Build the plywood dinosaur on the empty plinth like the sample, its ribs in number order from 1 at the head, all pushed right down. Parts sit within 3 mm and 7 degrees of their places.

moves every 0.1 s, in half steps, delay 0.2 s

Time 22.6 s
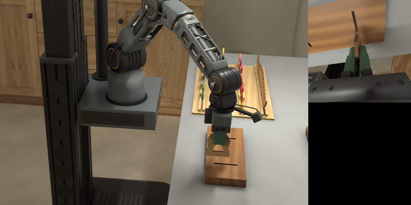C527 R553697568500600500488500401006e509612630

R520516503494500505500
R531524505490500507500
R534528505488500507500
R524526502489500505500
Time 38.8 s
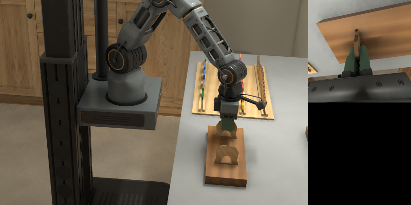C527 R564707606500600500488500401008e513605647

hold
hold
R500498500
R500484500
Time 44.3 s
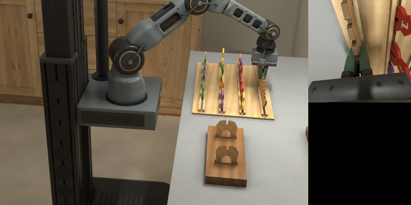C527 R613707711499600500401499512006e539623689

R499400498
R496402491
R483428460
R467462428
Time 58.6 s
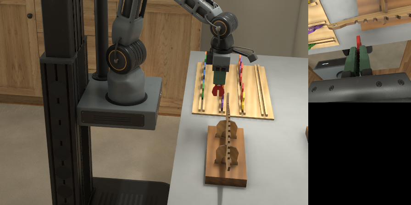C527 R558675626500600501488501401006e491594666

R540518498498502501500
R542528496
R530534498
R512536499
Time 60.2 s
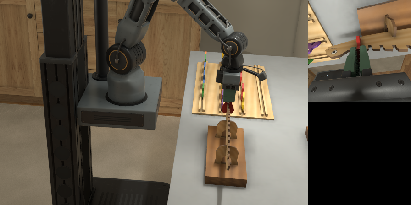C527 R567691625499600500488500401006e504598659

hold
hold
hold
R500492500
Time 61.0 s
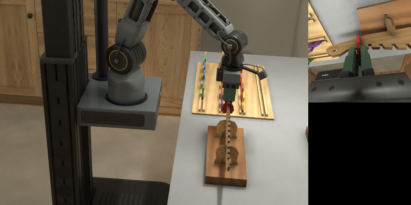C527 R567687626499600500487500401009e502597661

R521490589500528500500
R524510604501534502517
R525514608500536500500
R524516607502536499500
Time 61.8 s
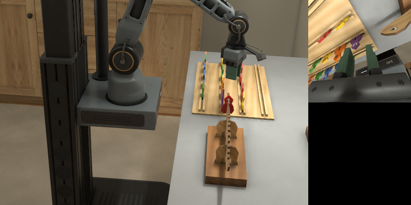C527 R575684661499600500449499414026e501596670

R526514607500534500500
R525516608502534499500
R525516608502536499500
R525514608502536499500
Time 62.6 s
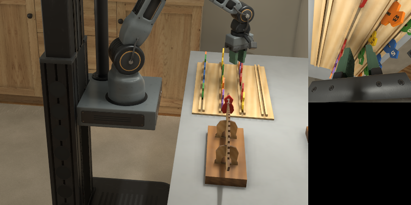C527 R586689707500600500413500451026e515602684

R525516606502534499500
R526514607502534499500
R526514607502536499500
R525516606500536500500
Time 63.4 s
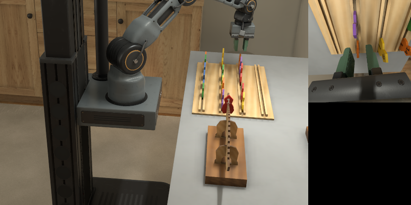C527 R597694753499600500400499502026e530622707

R504504512
hold
R500502500
hold
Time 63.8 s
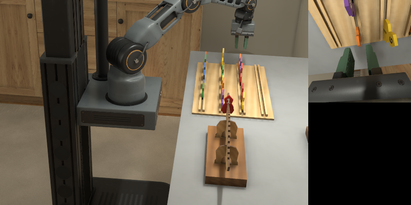C527 R599695762500600500401500512026e533629712

R502510499500500500489
R503522498
R504538499
R503550500
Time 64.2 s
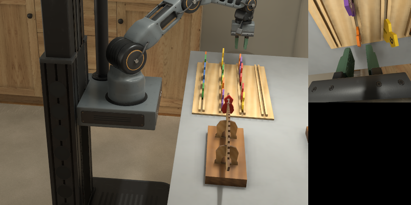C527 R599696762500600501401500512026e533629712

R502550499
R500540500
R500526500
R500512500
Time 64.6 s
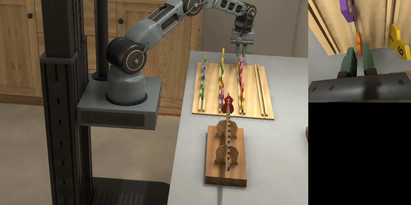C527 R600706762500600500401500512015e534632713

hold
hold
R500502500498500501484
hold
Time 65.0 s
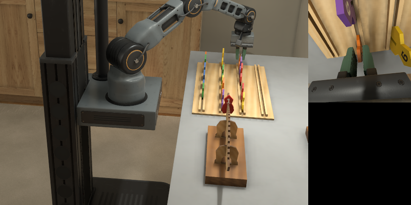C527 R599708762500600500401500512015e535633713

R500502500
hold
hold
hold
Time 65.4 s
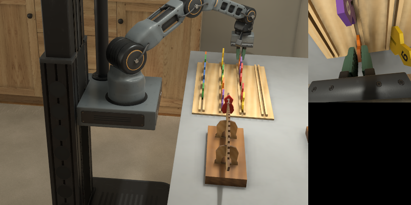C527 R600708762499600500401500512007e535634714

R500492500
R500476500
R500450500
R499420498
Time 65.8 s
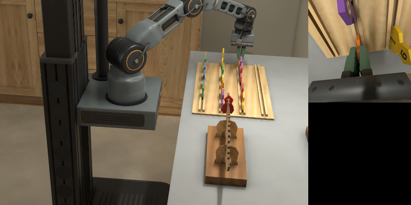C527 R600706762500600500401500512006e535633713

R498400497
R496394491
R492414469500492500500
R482450431500476500500
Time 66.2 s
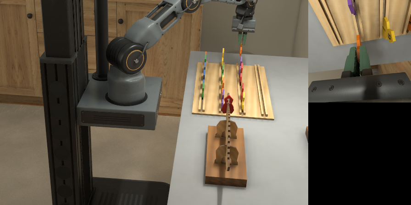C527 R599688762500600500401500512006e533629712

R473478406500468500500
R470488395500466500500
R469492394500466500500
R469494394498466501500
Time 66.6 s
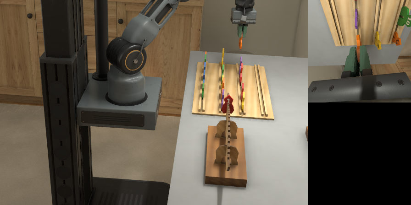C527 R594677743500600500400500491006e524612699

R470494391498466501500
R470494391498466501500
R471494392500466500500
R471494392500466500500
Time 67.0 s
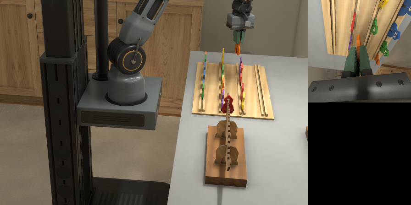C527 R588676723500600500405500469006e516604690

R470494391498466501500
R470494391498466501500
R471494392498466501500
R471492392498464501500
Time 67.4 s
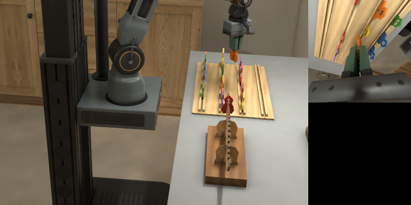C527 R581674700499600501416500446006e505597680

R471492390497464500500
R471494390499466498500
R470494391500466500500
R470494391498466501500
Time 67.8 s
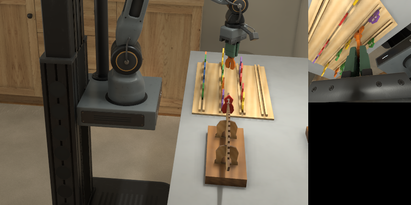C527 R574672676500600500433500426006e496594673

R471492390498466501500
R471492390498466501500
R472494391497468500500
R471494390497470500500
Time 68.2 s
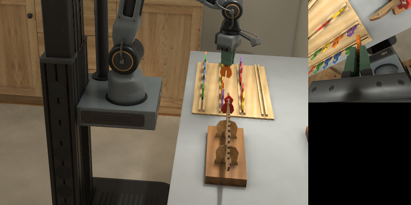C527 R567670653499600501454501411006e490593670

R472496397498470501500
R475500409498470501500
R481504427498474501500
R487508445498482501500
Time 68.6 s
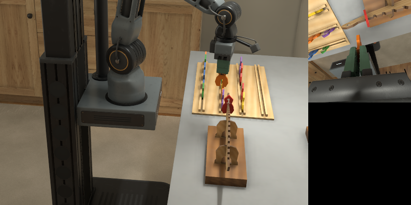C527 R560669631499600500476500403006e489593668

R494508465498488501500
R498506484
hold
hold
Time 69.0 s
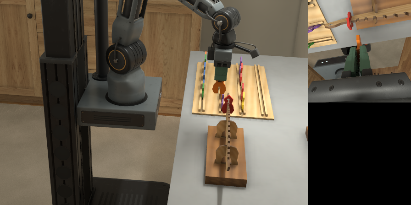C527 R558670621499600500488500401006e491594665

hold
R514508499
R529518496500500497500
R538534494
R538544494502500499500
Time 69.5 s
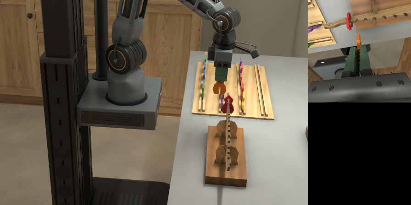C527 R559670621499600500488499401006e492594664

R526544498
R512540499
R502536499
R500536500
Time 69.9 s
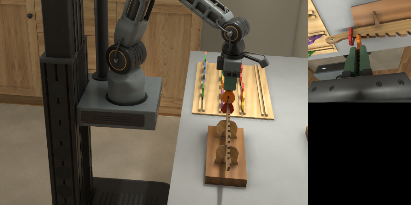C527 R566679620499600501488500401006e501597660

R500534500
R500530500
R500528500
R500524500
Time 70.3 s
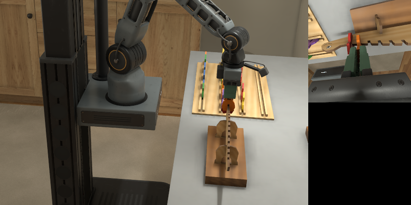C527 R566685620500600500488500401006e503597658

hold
R500504500
hold
hold
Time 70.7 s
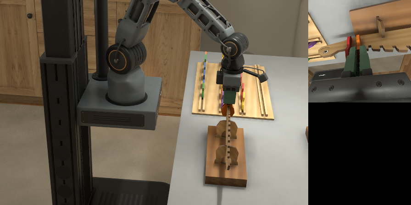C527 R566690620500600501488500401006e504598657

hold
R500504500500500500510
R500504500500500500504
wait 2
R500492500
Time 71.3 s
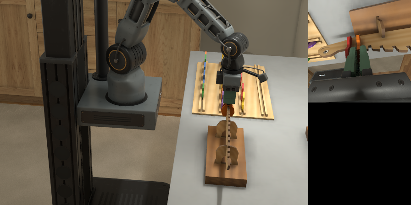C527 R566690620500600500488500401012e504598657

R500476500
R501462502500502500500
R504458509500506500500
R509466519500514500500
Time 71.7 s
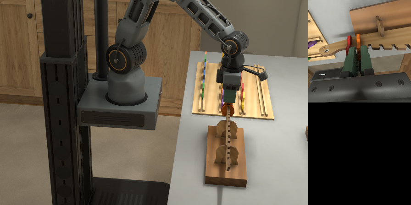C527 R566687620500600500488500401009e503598658

R513482528500526500500
R516500535500536500517
R520508540500538500500
R520510540500538500500
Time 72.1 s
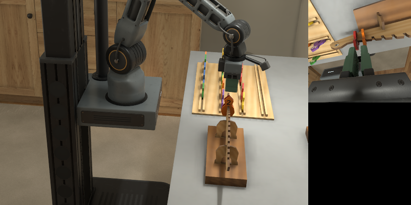C527 R568680623500600500477500403009e501596661

R516510535502538499500
R515510531502538499500
R515512531500538500500
R518514534500538500500
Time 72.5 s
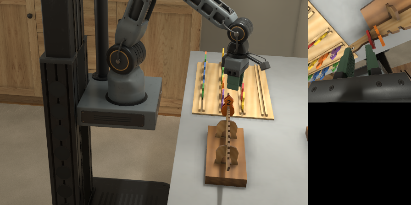C527 R572681632500600500447500415026e502597663

R520516540500538500500
R520518540502536499500
R517516537502536499500
R515516534501538502500
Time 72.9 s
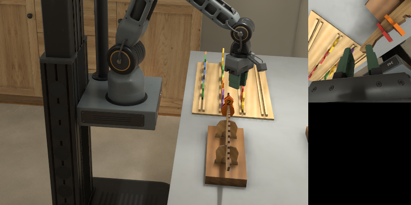C527 R576684640500600500425500434026e505597664

R516516533500538500500
R516518533500538500500
R516518535500538500500
R518520539500538500500
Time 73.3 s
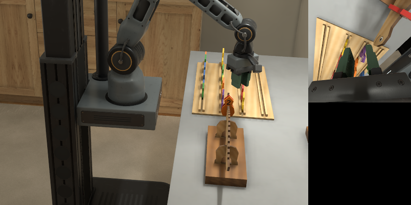C527 R580687648500600500410500457026e508598666

R520522540502538499500
R520522540502538499500
R518524539500538500500
R517520537500534500500
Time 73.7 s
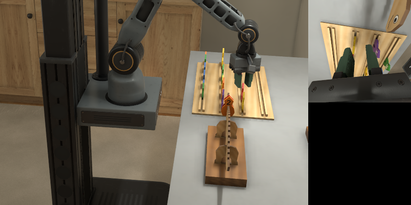C527 R583691655500600500402500481026e511599667

R515518531500530500500
R510512520502522499500
R504508509
R500504503500502500500
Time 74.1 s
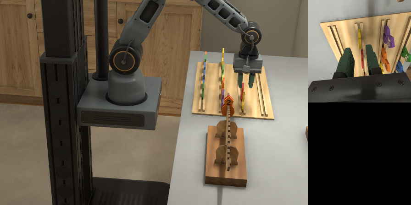C527 R587695663500600500400500507026e516601669

hold
hold
R499514498500500500489
R497528500
